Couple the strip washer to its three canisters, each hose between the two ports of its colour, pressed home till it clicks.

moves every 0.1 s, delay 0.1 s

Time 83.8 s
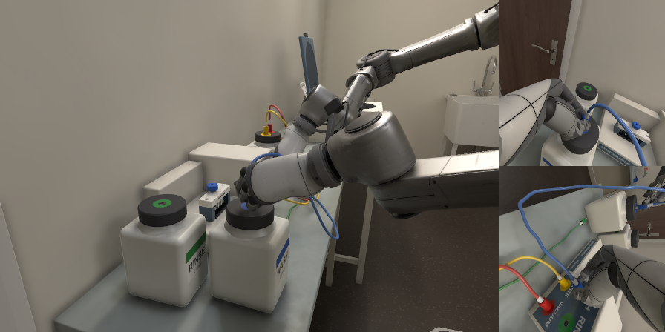C519 R519583462455577545464530412004t516536634i519562634m507549567r489547560e606515526 L503560383473564572593499536002t517461634i517436636m507451567r489453560e601509295

R495499503t504525491i503476489
R495499504t504529488i504473486
Rt504533486i506470484
Rt505536483i506467481
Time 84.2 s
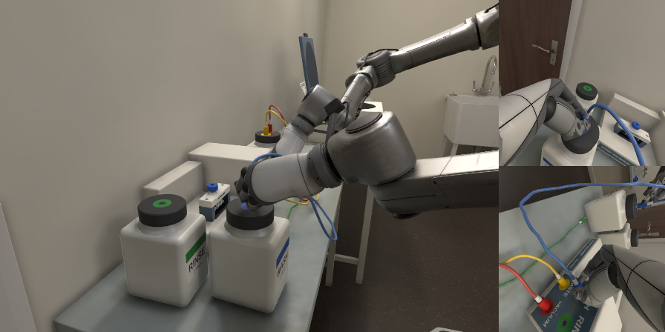C519 R518583463455577545464530412003t516536634i519562634m507549567r489547560e606515525 L503560383473564572593499536002t517461634i517436636m507451567r489453560e601509295

Rt505538482i506466480
Rt505537482
Rt505537482
Rt505537482
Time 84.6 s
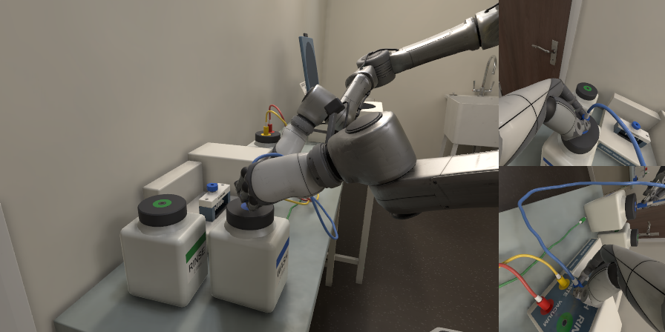C519 R518583463455577545464530412003t516537634i518562634m507549567r489547560e606515525 L503560383473564572593499536002t517461634i517436636m507451567r489453560e601509295

Rt505537482
Rt505537482
Rt505537482
Rt505537482 L502504501
Rt505537482 L502506501
Rt505537482 L502508501
Rt505537482 L502511500
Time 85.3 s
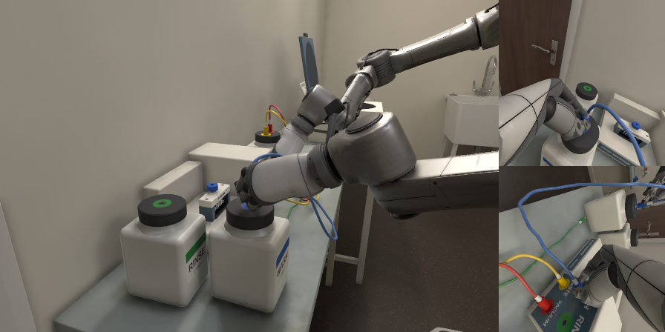C519 R518583463455577545464530412003t516537634i518562634m507549567r489547560e606515525 L503560383472564572593500536002t517461634i517436636m507451567r489453560e601509295

Rt505537482 L501513500
Rt505537482 L501515501t505462480e498507504
Rt505537482 L501517501t505462480e498508504
Rt505537482 L501519501t505462480e499510504
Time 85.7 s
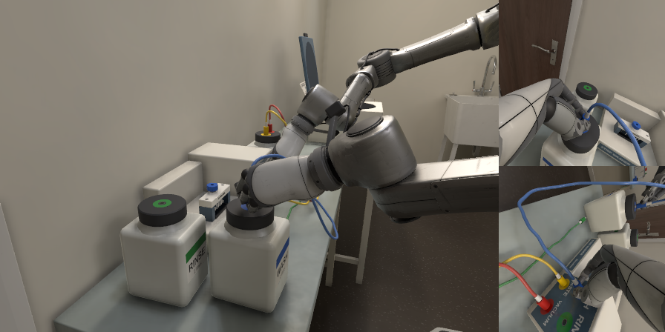C519 R518583463454577545464530412003t516537634i518562634m507549567r489547560e605515525 L503562383472563572593500536002t517461633i518436636m507451567r489453560e601511296

Rt505537482 L502516501t505462480
Rt505537482 Lt505462480
Rt505537482i507465479 L501516501t505463480
Rt505537482 Lt505463481
Rt505537482 Lt505463481
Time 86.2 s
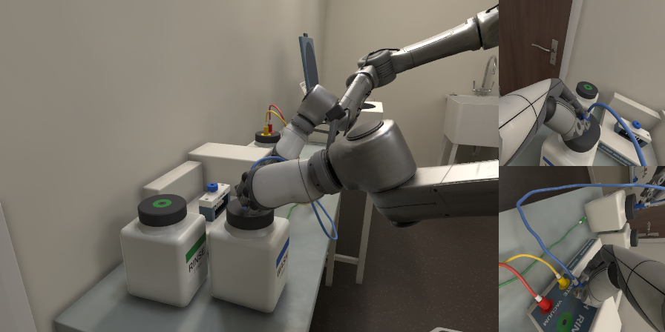C519 R518583463454577544464530412003t516536634i518562634m507549567r489547560e605515525 L503562383472563572593500536001t517461633i518435636m507451568r489453560e602511296

Rt505537482 Lt505463481
Rt505537482 Lt505463481
Rt505537482 L501515501t505463481
Rt505537482 L501510501t505463481
Rt505537482 L501503501t505463481
Rt505537482 L501499501t505463481
Rt505537482 L501497501t505463480
